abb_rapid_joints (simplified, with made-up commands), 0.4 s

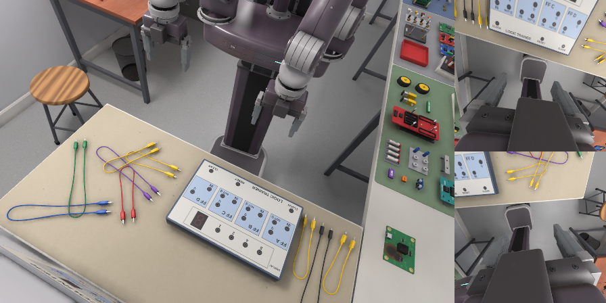R joints 7 0 18 120 0 41 -7, 349 -225 340, 0 0 -100, 0 -100 0, 94. L joints -13 16 17 111 0 36 13, 399 106 290, 0 0 -100, 0 -100 0, 94. Torso joints 876. Base. Camera 878 74 806, -55 -9 -83, -33 94 12
T_ROB_R: MoveAbsJ [6.6,0.5,18.4,119.8,0.1,41.3,-6.6], v10, fine, tool0;
T_ROB_R: g_MoveTo 94.0;
T_ROB_L: MoveAbsJ [-13.3,16.3,17.3,110.6,0.0,35.8,13.3], v10, fine, tool0;
T_ROB_L: g_MoveTo 94.0;
Set_torso [875.9];
Set_base [0.0,0.0,0.0];

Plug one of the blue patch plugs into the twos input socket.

T_ROB_R: MoveAbsJ [6.1,-0.3,18.4,120.5,-0.1,41.3,-6.0], v200, fine, tool0;
T_ROB_L: MoveAbsJ [-13.0,15.6,17.5,111.4,0.1,35.4,12.8], v80, fine, tool0;
Set_base [43.5,-50.1,8.5];
